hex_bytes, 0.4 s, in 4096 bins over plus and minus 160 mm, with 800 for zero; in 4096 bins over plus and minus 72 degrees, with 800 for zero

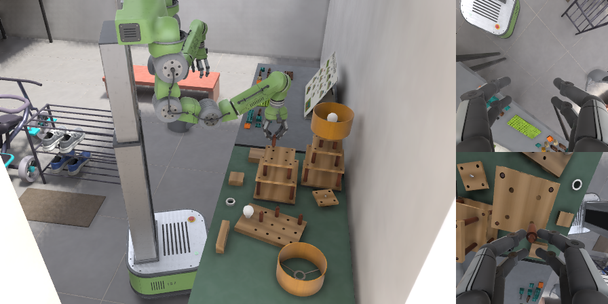R 209 959 1437, 0 100 0, -100 0 -8, 16, tips 18 -16 147, 18 16 146, -18 13 147, -18 -14 146. L -148 963 2072, 0 100 0, -53 0 85, 69, tips 18 43 147, 18 -43 147, -18 -43 146, -18 43 147. Base. Camera 1228, 1 59 81, 100 -1 0

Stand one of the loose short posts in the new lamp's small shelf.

8057FB84D800800800E59800800800800800800800800800800810801800800800800800800725800800800800800800800800800800800800800800800
